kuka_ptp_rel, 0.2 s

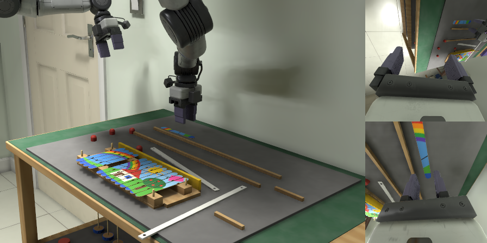R joints 29 12 -83 71 33 -67 -43, 351 -24 66, 0 0 -100, 94 34 0, 34. L joints -33 24 14 122 50 -85 15, 223 330 235, 10 -38 -92, 22 -89 40, 94. Torso joints 657. Base. Camera -268 -1322 492, 41 87 -29, 91 -42 1

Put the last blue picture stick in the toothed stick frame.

R: PTP_REL {A1 -0.21, A2 -0.72, A3 -0.09, A4 -0.99, A5 -0.24, A6 0.41, A7 0.03}
R: GRIP(25.0)
